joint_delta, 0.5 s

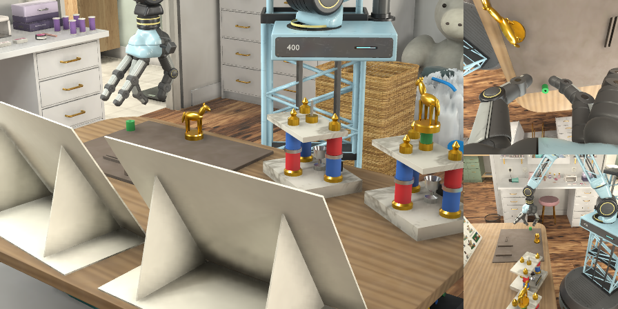R joints 50 28 1 120 -1 33 -4, 420 -418 125, 0 0 -100, 71 -71 0, 31, tips 0 -29 176, 30 123 158, 0 26 178, -30 125 157. Torso joints 505. Camera 2351 1 659, -94 -10 -34, -10 99 -2

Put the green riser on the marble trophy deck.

R587547503466485480382499t500500500i500502498m500500500r500500500
